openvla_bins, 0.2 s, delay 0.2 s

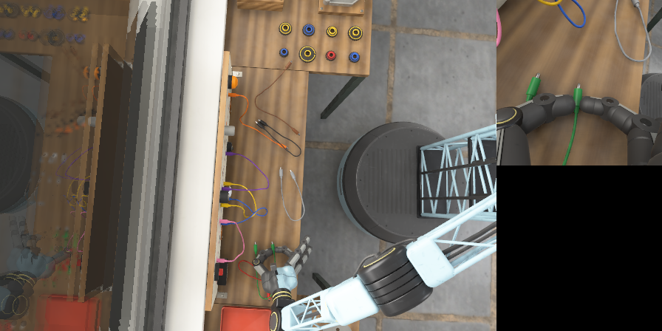R 90 289 1440, -8 -64 76, 97 -21 -7, 5, tips 0 -17 157, 30 120 161, 0 11 160, -30 119 162. Base. Camera 1467, 1 -9 -100

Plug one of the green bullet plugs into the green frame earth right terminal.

128 127 118 128 128 128 0 128 124 131 128 124 131 128 134 135 128 124 130 128 128 128
